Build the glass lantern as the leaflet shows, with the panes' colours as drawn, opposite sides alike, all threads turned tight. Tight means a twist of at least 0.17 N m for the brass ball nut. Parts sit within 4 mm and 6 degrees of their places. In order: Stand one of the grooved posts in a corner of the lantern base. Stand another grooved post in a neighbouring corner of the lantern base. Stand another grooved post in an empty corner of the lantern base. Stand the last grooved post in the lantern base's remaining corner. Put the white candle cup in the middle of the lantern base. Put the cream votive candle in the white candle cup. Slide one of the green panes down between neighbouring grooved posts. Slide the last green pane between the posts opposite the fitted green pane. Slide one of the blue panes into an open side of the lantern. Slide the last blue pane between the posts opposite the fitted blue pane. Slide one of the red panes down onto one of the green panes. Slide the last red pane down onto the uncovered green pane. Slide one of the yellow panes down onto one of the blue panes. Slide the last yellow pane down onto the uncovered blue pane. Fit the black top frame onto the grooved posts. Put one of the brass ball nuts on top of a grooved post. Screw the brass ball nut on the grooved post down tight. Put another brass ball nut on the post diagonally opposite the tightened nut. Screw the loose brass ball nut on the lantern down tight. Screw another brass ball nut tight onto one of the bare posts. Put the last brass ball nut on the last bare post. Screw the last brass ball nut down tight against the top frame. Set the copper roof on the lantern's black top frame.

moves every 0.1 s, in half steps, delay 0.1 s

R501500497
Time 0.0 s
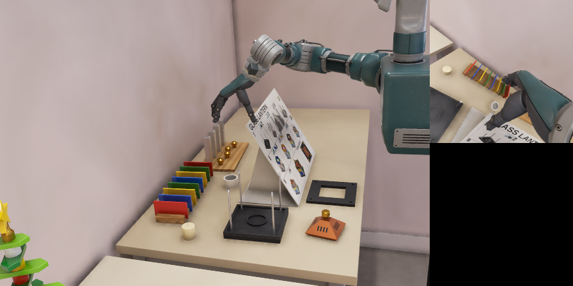C521 R502607577501600500404501529096t515488623i521606624m504606625r487607622l472604602e565577641

R501492497
R503482497
R503476497
R503476497
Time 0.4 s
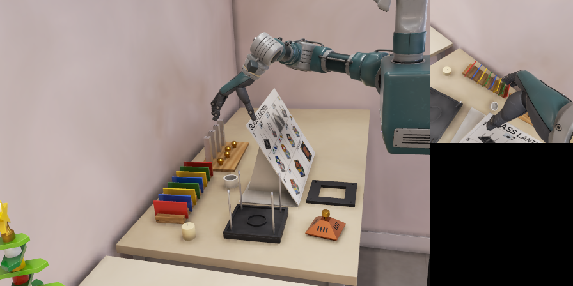C521 R503604577501600500404501529096t515488623i521606624m504606625r487607622l472604602e565576641

R501482497
hold
hold
hold
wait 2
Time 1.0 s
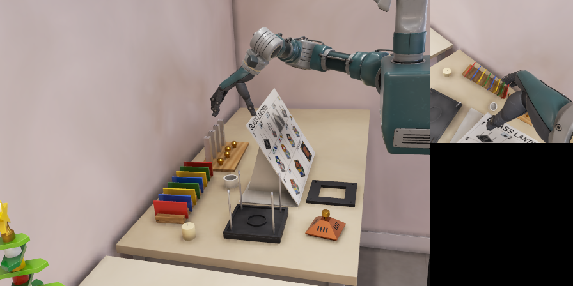C521 R503602577501600500404501529096t515488623i521606624m504606625r487607622l472604602e565575641

R502500495
hold
R502498495
hold
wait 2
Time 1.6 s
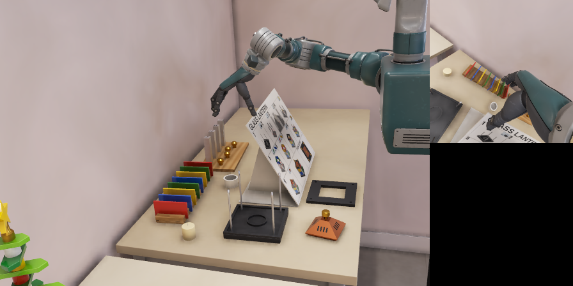C521 R503602577501600500404501529096t515488623i521606624m504606625r487607622l472604602e565575640

Rr500498500
Ri501500500m501500500r500475500l501490505
Ri502500500m502500500r501445484l504460505
Ri502500500r502442458l507438483
Rr502465448l506451456
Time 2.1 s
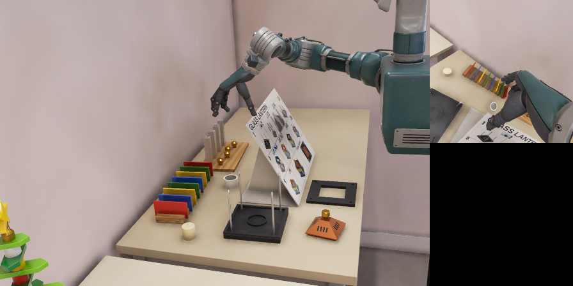C521 R503602577501600500404501529096t515488623i523605624m506606625r489550602l476559605e565575640

Rr501489468l503479457
Rl500499479
Rr501500498l500500495
R501496497t500503501i500494501m500497500r500501496l500500496
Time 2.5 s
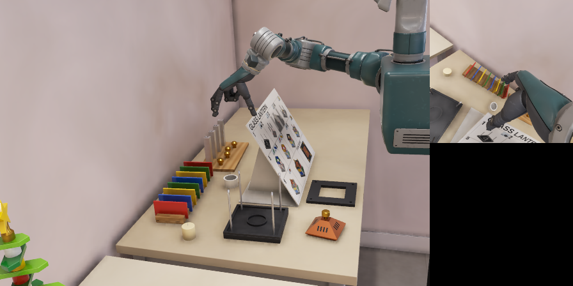C521 R503602577501600500404501529096t515488623i523606624m506606625r490539570l478539564e565575640

R501484497t500509501i500488501m500491500r500501496
R503470497t500512501i500486500m500488500
R502464495t500512500i501488500m500488500
R500466496t500511500i501488500m500488500
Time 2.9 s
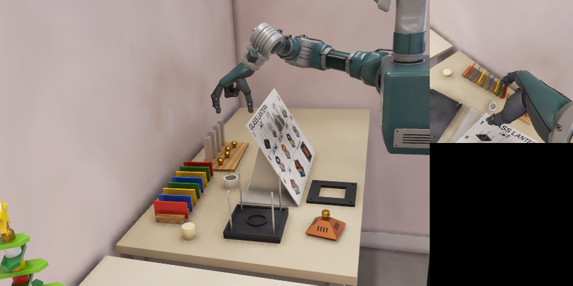C521 R503597577501600500404501529076t515500624i523589625m506594625r490540566l478539560e564572640

R501480497t500512500i500487500m501488500
Rt500514500i500488500m501488500
Rt500512500i500495500m500488500
Rt500508500i500496500m500495500
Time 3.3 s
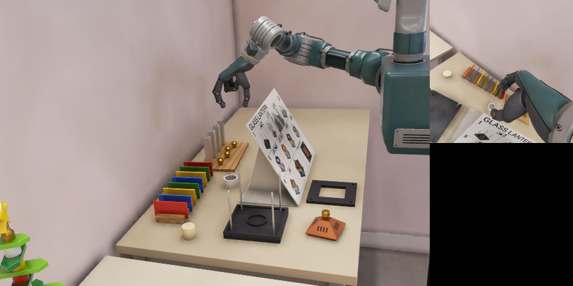C521 R503594577501600500404501529046t515516624i524575625m507578625r490540566l478539560e564571639

Rt500502500m500495500
Rt500499500i500499500m500499500
Rt501510498i499495499m500493498r500500498l501501498
R501490497t500504500i500498500m500498500r500500499l500500499e503488501
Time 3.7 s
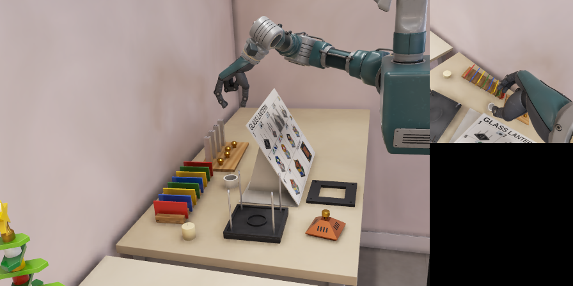C521 R503594577501600500404501529037t515520624i524572625m506573625r490540566l479539559e564571639

R501476497t501513498i499494499m500494499r500500498l500500498e503474501
R503462497t499496501i500503501m500502501r500500501l500500501e501464502
R503452497e500458500
R503448497e500456500
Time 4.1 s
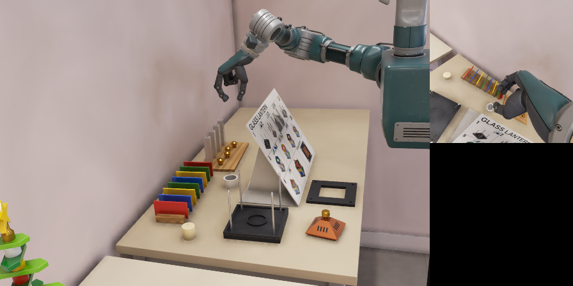C521 R503587577501600500404501529034t515523624i523572626m506572625r490540566l478539559e564563639

R501452497e500458500
R500456496m500501500e500458500
R500458496e500460500
R503460497e501462502
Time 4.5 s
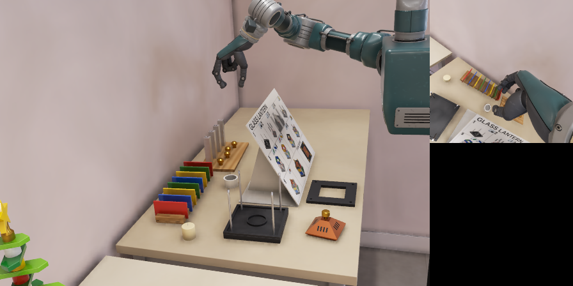C521 R503578577501600500404501529038t515521625i523573626m507573625r490540566l478539560e564556639

R503458497e501460502
R501456497e501458502
R501456497e501456502
R503464497e501460504
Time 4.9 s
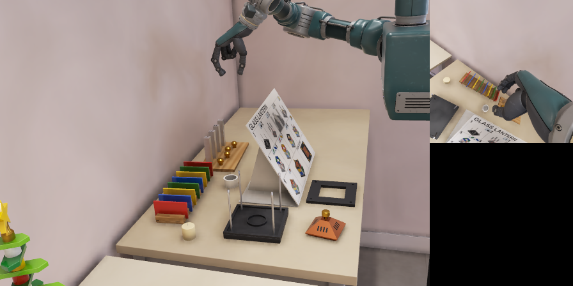C521 R503569577501600500404501529038t515520625i523573626m507573625r490540566l478539560e564547639

R503478497e501476502
Re500492500
hold
hold
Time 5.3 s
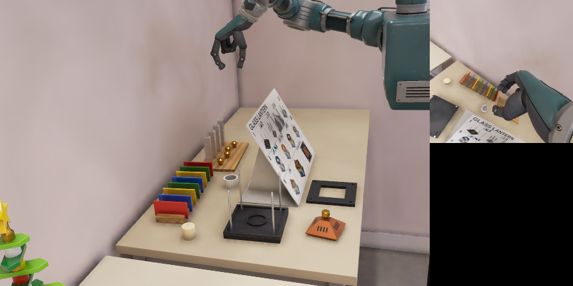C521 R503565577501600500404501529038t515520625i523573626m507573625r490540566l478539560e564542640

hold
hold
B500496506
B499487519
B498475535
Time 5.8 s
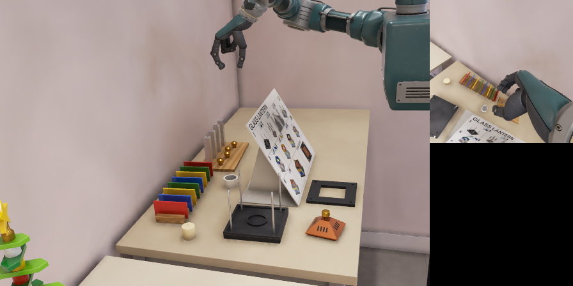C521 R503565576501600500404501528038t515520625i523573626m507573625r490540566l478539560e563541640

B497465548
B497458558
B498454564
B498453566
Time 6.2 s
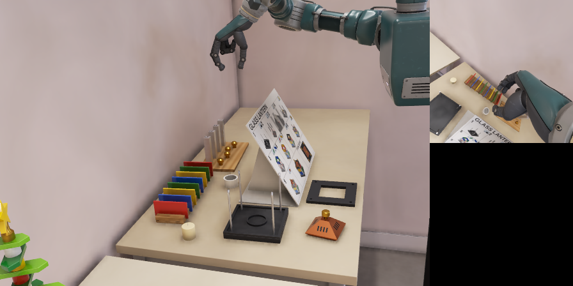C521 R503565572501600500401501514038t515520625i523573626m507573625r490540566l478539560e552542644

B498454564
B498458559
B498465550
B498475536
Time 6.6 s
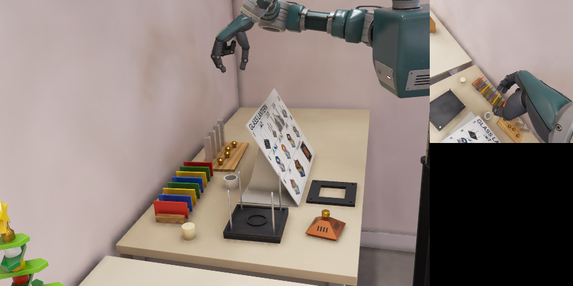C521 R504565567501600500400501495038t515520625i523573626m507573625r490540566l478539560e540541646

B499486521
hold
hold
hold
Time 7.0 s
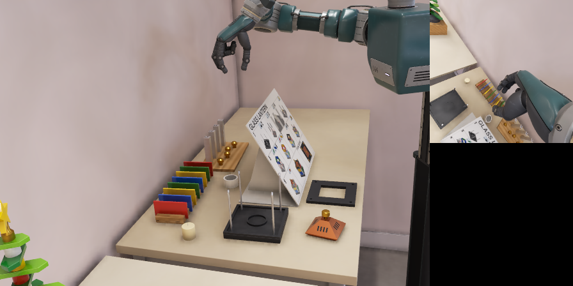C521 R505565565501600500401501490038t515520625i523573626m507573625r490540566l478539560e537541646

hold
hold
hold
hold
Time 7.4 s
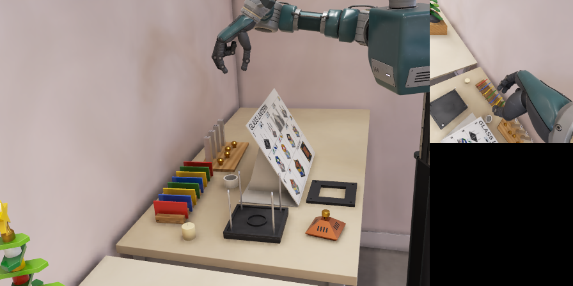C521 R505565565501600500401501490038t515520625i523573626m507573625r490540566l478539560e537541647

hold
R500510510
R493522528
R486538549500504500500
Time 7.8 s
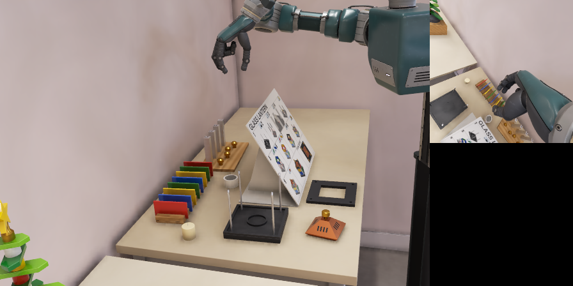C521 R504566566501600500401501490038t515520625i523573626m507573625r490540566l478539560e538542648

R481550563500506500500
R477564579500510500500
R472572589500512500500
R470576597500514502500e551536574
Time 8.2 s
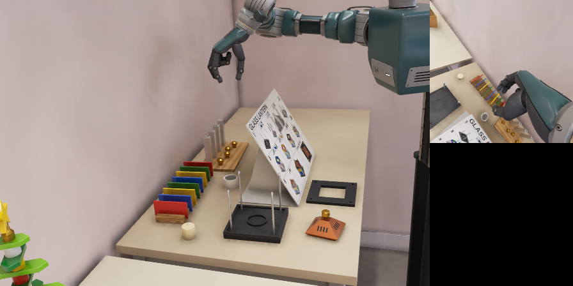C521 R499579582501600500400501495038t515520625i523573626m507573625r490540566l478539560e545552663

R470578597500514502500
R470578597500514500500
R470578599500516500500
R468576599500516502500
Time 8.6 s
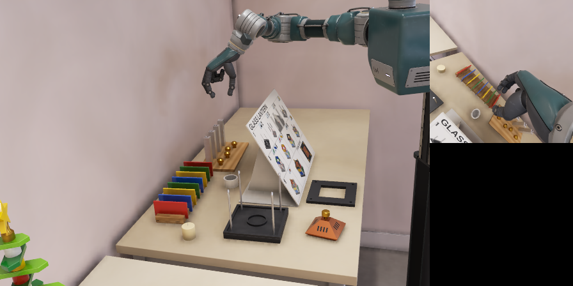C521 R493593601501600500400501504038t515520625i523573626m507573625r490540566l478539560e554557674

R468578599500514502500
R470578597500514500500e545514534
R470578597502516500500
R470574597502514502500
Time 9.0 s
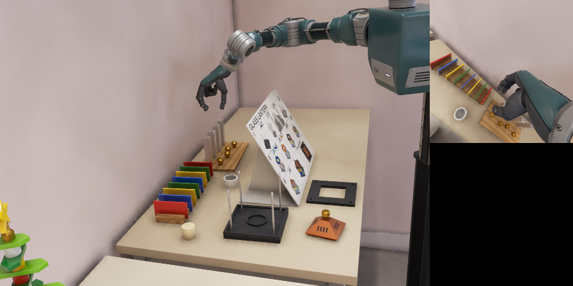C521 R485612625501600500401501517038t515520625i523573626m507573625r490540566l478539560e566563684

R470574593500512502500
R474564583500510502500
R479554567500508502500
R486538549
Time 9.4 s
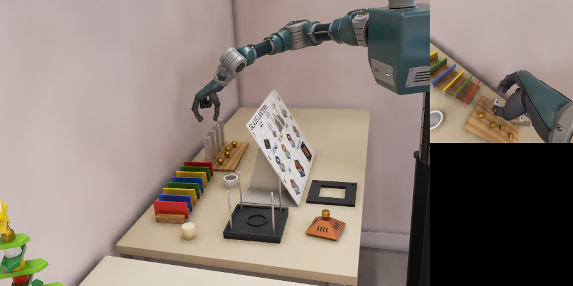C521 R479628645501600500403501525038t515520625i523573626m507573625r490540566l478539560e571567686

R491524532
R495510514
hold
R502500498
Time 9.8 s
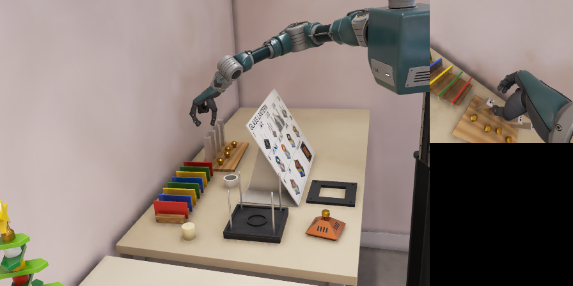C521 R477633651500600500403500526038t515520625i523573626m507573625r490540566l478539560e571567687

hold
R504498498
hold
hold
hold
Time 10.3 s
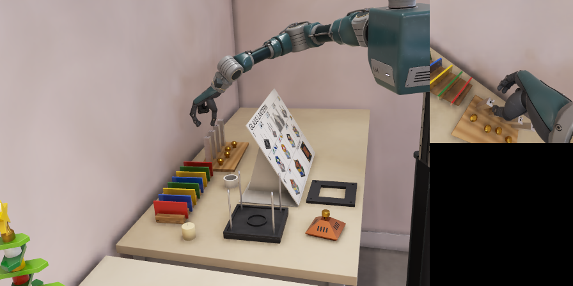C521 R477633651500600500403500526038t515520625i523573626m507573625r490540566l478539560e571567687

hold
hold
hold
R502496496
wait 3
R502514500
R502532500
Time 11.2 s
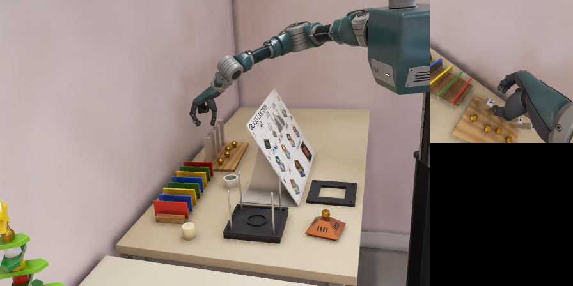C521 R477633651500600500403500526038t515520625i523573626m507573625r490540566l478539560e571568687

R502548498500502500500e490510492
R502554498
R502554500
R504552500
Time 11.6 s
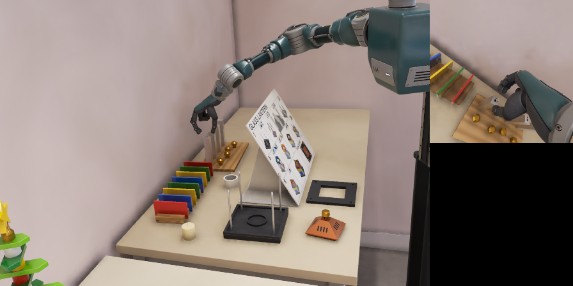C521 R476642651500600500404500527038t515520625i523573626m507574625r490540566l478539560e570570685

R504538500
R504526498
R504514498
hold
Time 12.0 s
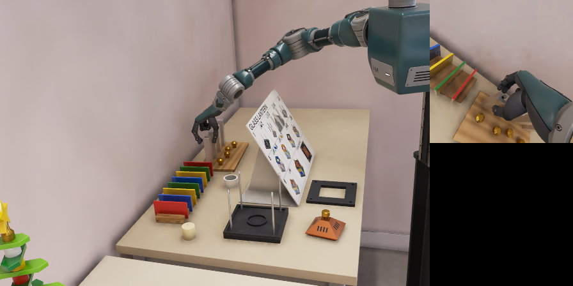C521 R477651651500600500404500526038t515520625i523573626m507573625r490540566l478539560e569573684

R502498498
hold
Rt500504500i500496500m500497500
Rt500506500i500493500m500495500
Rt500506500m500495500
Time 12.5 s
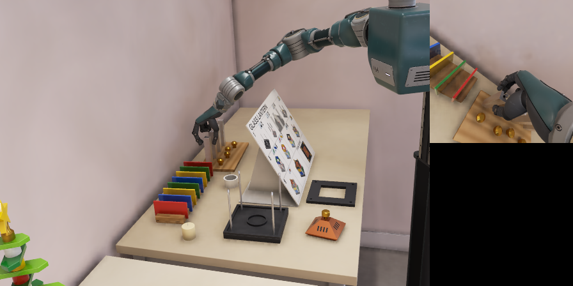C521 R477651651500600500404500526032t515524625i523570626m507571625r490540566l478539560e569574684

Rt500505500i500493500m500495500
Rt500505500i500493500m500495500
Rt500505500i500493500m500495500
Rt500500499i500498499m500495500
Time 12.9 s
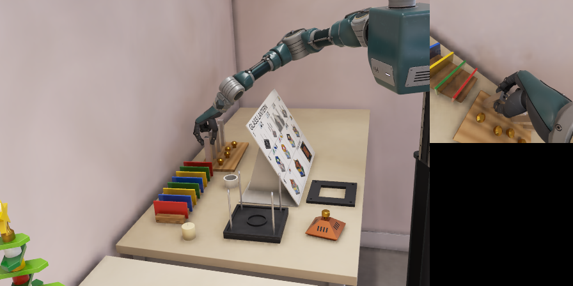C521 R477651651500600500404500526020t515529625i524563626m506564625r490540566l478539560e569574684

Rm500495500
Rt501505499i500495499m500499499
Rt501511498i500494499m500499499r500500499l501500499
Rt501515497i499492498m500497498r500500497l501500497
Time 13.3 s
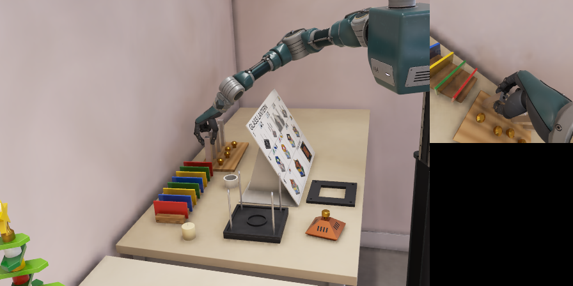C521 R477651651500600500404500526019t515529624i524561626m507563625r490540566l479539559e569574684

Rm499495498
Rr500500497l501500497
Rt502513497r500500497
Rl500500498
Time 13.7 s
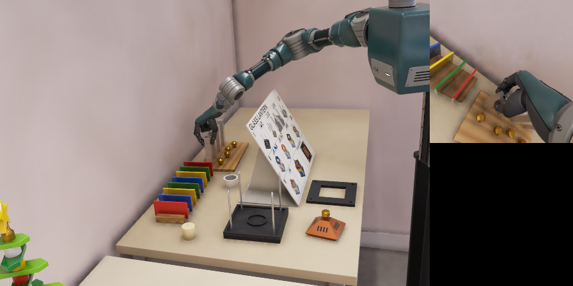C521 R477651651500600500404500526018t514530625i524561626m506563625r490540561l479539555e569574684

Rr500500497l500500498
hold
R502496498i499492498r500501497l500501498
R502480498
R502462498
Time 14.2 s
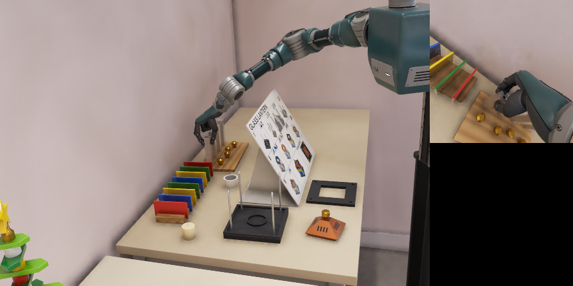C521 R477650651500600500404500526018t514530625i524561626m506563625r490541558l479540553e569573684

R502444496r500501498l500501499
R502432490500494500500
R497430472500482500500
R492436450500470500500i498491497r499502499l500501499
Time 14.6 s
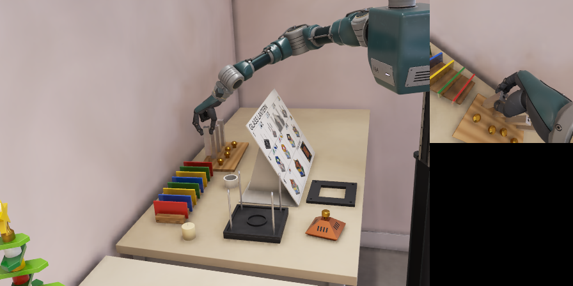C521 R477637649500600500402500521018t514530625i524561626m506563625r490542556l478541552e571569686

R489444433500456500500
R487452423500440500500e475482487
R486458415502424500500
R484458407500414500500
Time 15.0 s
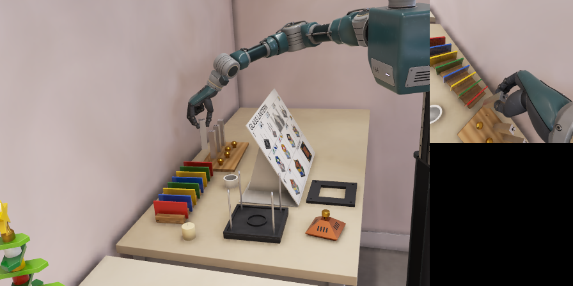C521 R473627633500600500402501479018t514529625i524561626m506563625r490543556l478542551e566566683

R486460401500408500500
R490460399500406502500
R498458398500404502500
R508460396500402500500
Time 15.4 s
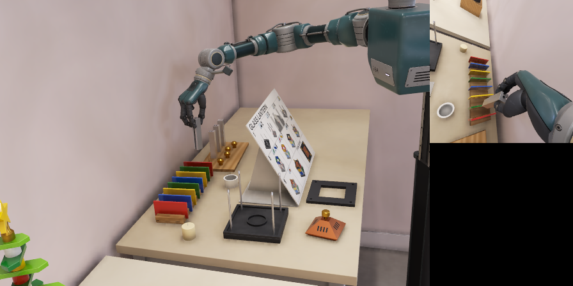C521 R470620615500600501431501428018t514529625i524561626m506563625r490543556l478542551e558566677

R520458397500400500500
R530458401500402502500e436496413
R544458406500402502500e444488413
R554460410500400500500e450484408
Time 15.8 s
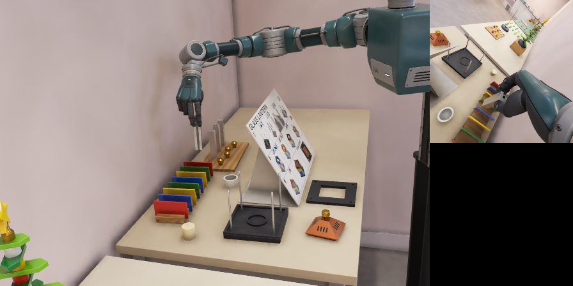C521 R476611591500600500506500400018t514529625i524561626m506563625r490543556l478542551e542566656

R564460415500400500500e454482406
R570464417500402500500e462484406
R569472427502410500500e470484413
R565480435502418500500t503513496e477488419
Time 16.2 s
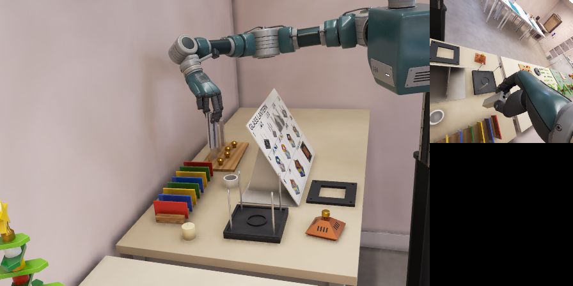C521 R489603574500600499570500428018t514529625i524561626m506563625r490543556l478542551e534562638

R559492442502432500500e485494431
R554506446502446500500e490500444
R544524456502462500500
R534540465500472500500
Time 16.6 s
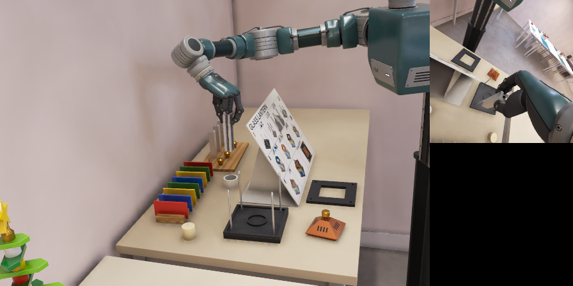C521 R500604563500600500593500463018t515529624i524561626m506563625r490543556l478542551e531562626

R521544479500482498500
R512538491500490500500
R506522496
hold
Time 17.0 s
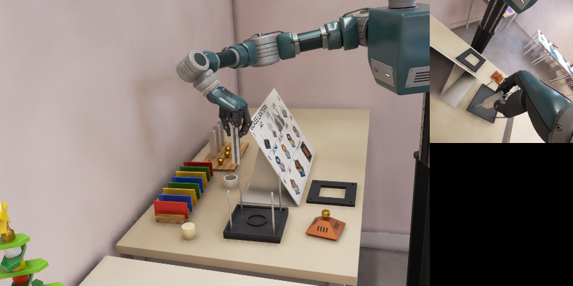C521 R503612560500600500596500472018t515529624i524561626m506563625r490543556l478542551e532566623

hold
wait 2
R502506498502502498500
R504514498504506498500
R506518498504508498500
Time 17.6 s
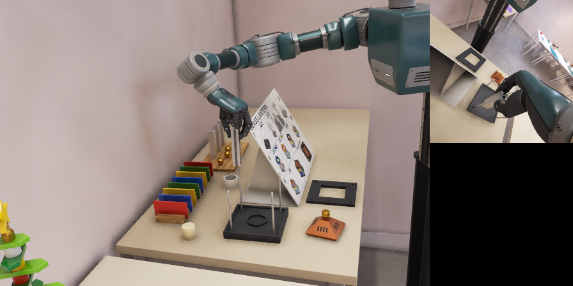C521 R503613560501600501595499470018t515529624i524561626m506563625r490543556l478542551e532567623

R506514498504506500500
R504508498502504500500
hold
hold
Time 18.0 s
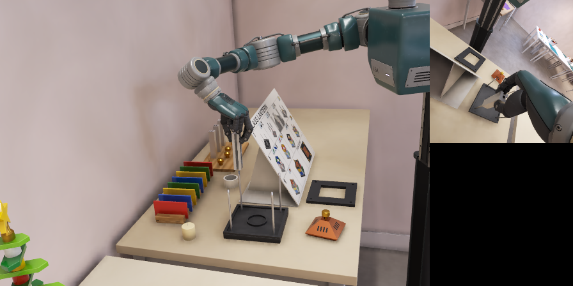C521 R503616560501600503594499466018t515529624i524561626m506563625r490543556l478542551e532568623

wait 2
R506504498
R506510496
R504514498
R504512498
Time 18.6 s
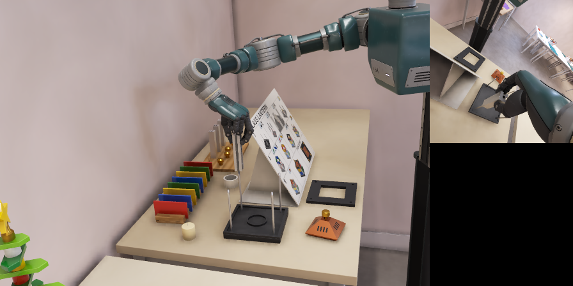C521 R504617560501600503594499466018t515529624i524561626m506563625r490543556l478542551e532569623

R504506498
hold
hold
R502516498
